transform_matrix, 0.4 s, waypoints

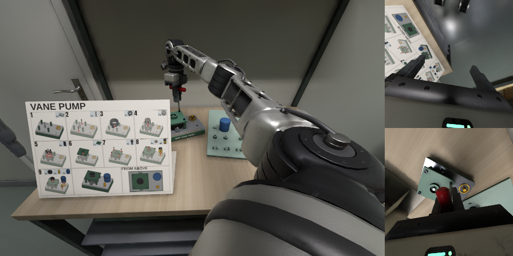R 525 -507 166, -1 4 -100, 14 -99 -5, 17. L 402 39 288, 0 0 -100, 0 100 0, 110. Base. Head -52 36. Camera 94 -69 437, 50 -64 -59, -79 -62 0
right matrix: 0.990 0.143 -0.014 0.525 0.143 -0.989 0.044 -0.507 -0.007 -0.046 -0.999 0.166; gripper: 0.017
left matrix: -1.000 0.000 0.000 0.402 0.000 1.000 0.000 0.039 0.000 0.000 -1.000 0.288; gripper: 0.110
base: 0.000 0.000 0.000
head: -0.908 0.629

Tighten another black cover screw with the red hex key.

right matrix: 0.964 -0.264 0.005 0.526 -0.264 -0.963 0.046 -0.508 -0.007 -0.046 -0.999 0.166; gripper: 0.000
head: -0.907 0.629
